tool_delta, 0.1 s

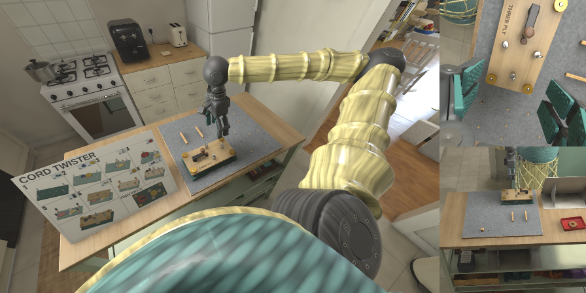R -12 457 491, -1 100 0, -51 0 86, 80. Base. Head -36 50. Camera 1593, 0 76 65, 100 0 0

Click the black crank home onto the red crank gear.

R453496483500499500500 B500500500
